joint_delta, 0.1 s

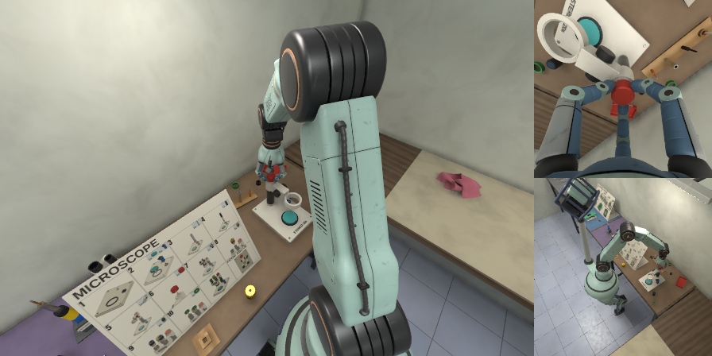R joints 30 22 105 5 46 -42, 408 -242 991, 1 -1 -100, 99 15 1, 27, tips 0 -22 146, 18 11 146, -19 11 146. Torso joints 290. Base. Camera 29 153 1543, 50 -49 -72, -70 -71 0

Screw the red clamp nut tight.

R500499503502498758485t500513494i484491491m516490491 B500500500
